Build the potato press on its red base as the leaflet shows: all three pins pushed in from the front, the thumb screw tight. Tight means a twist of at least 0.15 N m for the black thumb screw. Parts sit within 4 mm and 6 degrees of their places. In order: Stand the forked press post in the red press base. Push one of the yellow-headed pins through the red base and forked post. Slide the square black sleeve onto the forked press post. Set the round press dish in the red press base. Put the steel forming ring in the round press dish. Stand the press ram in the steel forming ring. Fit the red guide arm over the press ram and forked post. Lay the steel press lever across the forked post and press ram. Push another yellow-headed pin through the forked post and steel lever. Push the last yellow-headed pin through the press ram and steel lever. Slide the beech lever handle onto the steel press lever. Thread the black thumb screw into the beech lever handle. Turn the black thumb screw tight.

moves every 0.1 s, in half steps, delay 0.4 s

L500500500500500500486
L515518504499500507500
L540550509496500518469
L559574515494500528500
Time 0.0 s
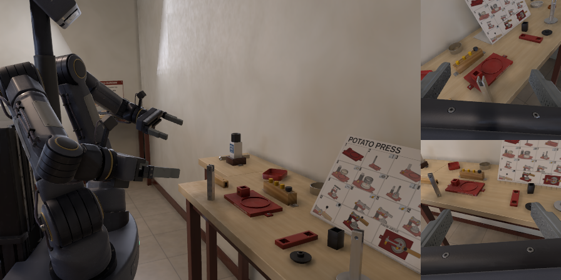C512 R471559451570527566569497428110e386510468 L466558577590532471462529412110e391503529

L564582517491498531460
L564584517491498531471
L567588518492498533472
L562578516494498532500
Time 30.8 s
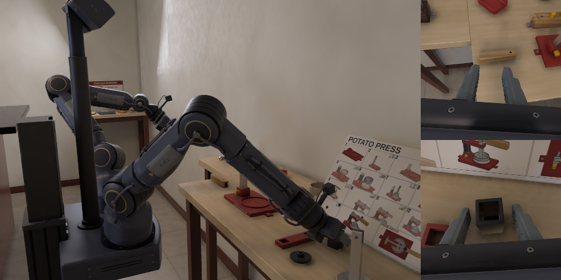C512 R587622487562564546560500420047e494531450 L470574629575564516521500402031e351521607

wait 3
R495470507500498500500
R488444520500492500500
R469436549500480500500
R452444578500470500500
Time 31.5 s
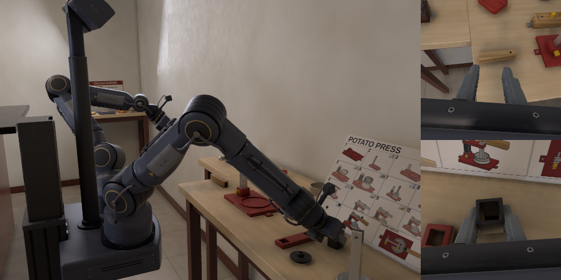C512 R587622488561564546560500420031e495531451 L470574629575564516521500402031e351521607

R445448590500464500500
R442450594500462500500
R442450594500462500500
R442450594500462500500
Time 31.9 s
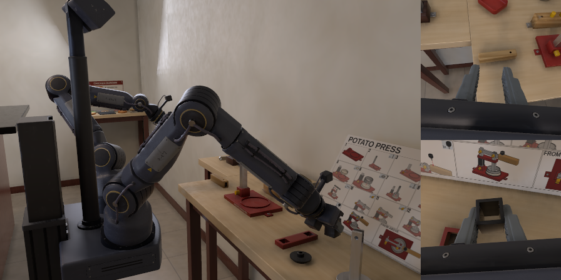C512 R583612495556564552568500427031e489523456 L470574629575564516521500402031e351521607

R441450592500462500500
R441452592500462500500
R443456591502462499500
R441460592503462501500
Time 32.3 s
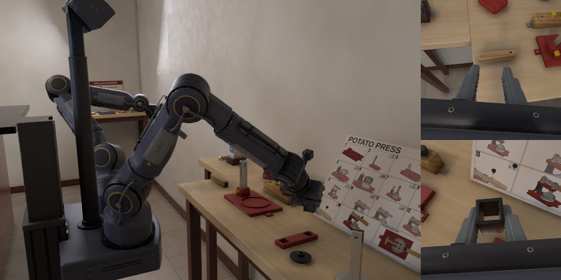C512 R572602513542564564583500445031e486518460 L470574629575565516521500402031e351521607

R439464593501464502500
R438466596500462500500
R439468593500462500500
R439470593500462500500e522508525
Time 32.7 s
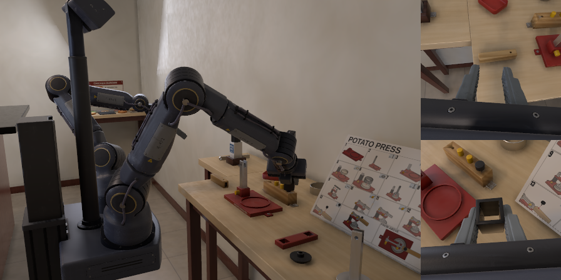C512 R560592533523564573596499471031e484515465 L470574629575564516521500402031e351521607

R438472594502464499500
R438474591502464499500
R436474595500462500500
R441478588500466500500
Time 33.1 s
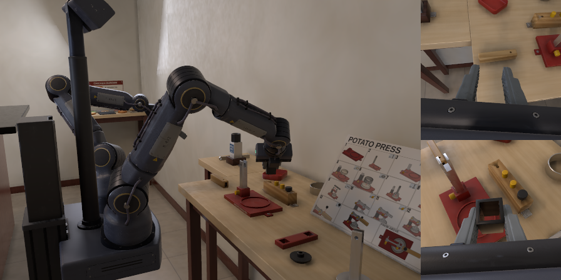C512 R546584556499564577600500502031e488515472 L470574629575564516521500402031e351521607

R452498569502472499500
R467516546502480499500
R484516521
hold
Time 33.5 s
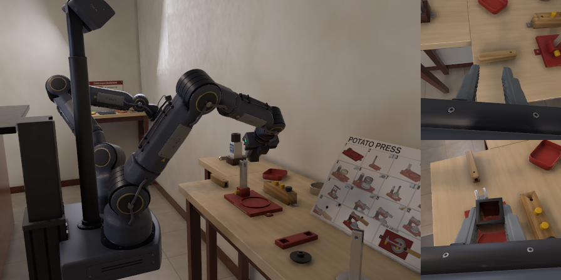C512 R534580574480564574596500526031e492517479 L470574629575564516521500402031e351521607

hold
R498498496500500500500
hold
R502504499
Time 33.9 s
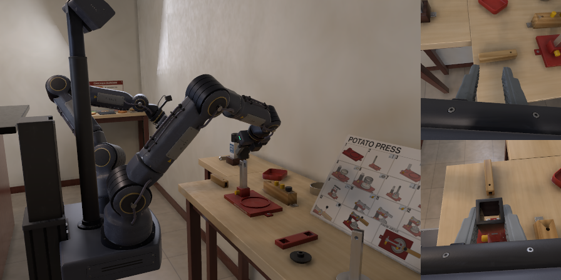C512 R527582585469564570591499540031e497520487 L470574629575564515521500402031e351521607

R504508498499500503500
R504510498
R501510497
R499510498
